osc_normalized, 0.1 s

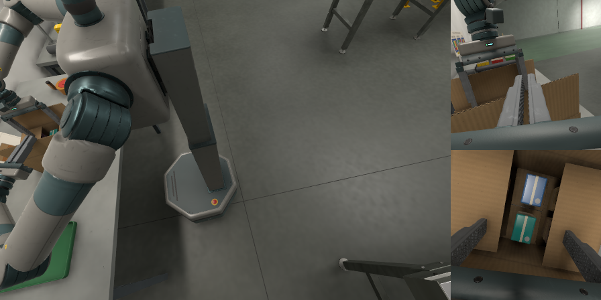R 597 -163 137, -2 17 -99, 98 19 1, 128. L 557 -37 231, -28 -96 -3, -96 28 -1, 8. Base. Camera -153 550 840, -7 -48 -88, -97 24 -5

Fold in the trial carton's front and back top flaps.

[0.000, 0.000, 0.000, 0.000, 0.000, 0.000, -1.00, 0.006, -0.084, -0.019, 0.016, 0.001, 0.001, 0.86, 0.000, 0.000, 0.000]
